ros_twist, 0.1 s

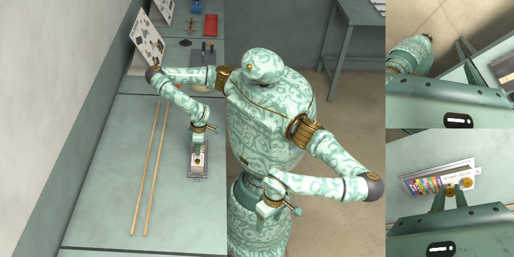R 323 -127 94, 0 0 -100, 65 76 0, 23. L 400 369 162, 0 0 -100, 100 0 0, 73. Base. Camera 1103 860 1251, -47 -62 -64, -80 60 1

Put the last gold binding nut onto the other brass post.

right_twist: {linear: {x: -0.008, y: 0.000, z: -0.020}, angular: {x: 0.00, y: 0.00, z: 0.00}}
right_gripper: {position: 0.000}
left_twist: {linear: {x: 0.000, y: 0.000, z: 0.000}, angular: {x: 0.00, y: 0.00, z: 0.00}}
left_gripper: {position: 0.073}
cmd_vel: {linear: {x: 0.000, y: 0.000}, angular: {z: 0.00}}
